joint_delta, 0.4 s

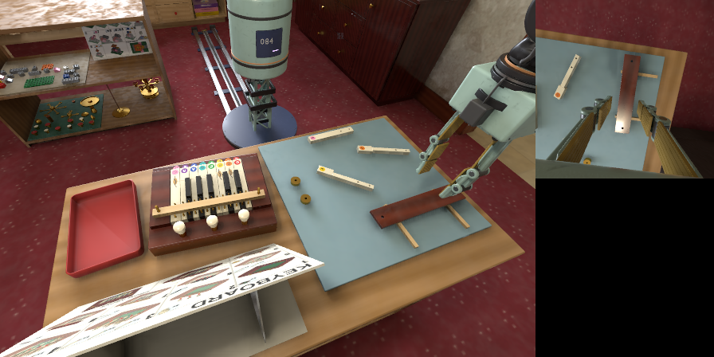R joints -5 61 63 0 56 95, 1037 92 890, 2 0 -100, 100 0 2, 64. Torso joints 146. Camera 1247 -414 1332, -58 23 -78, 33 94 2

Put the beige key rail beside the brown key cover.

R566468562503476444467
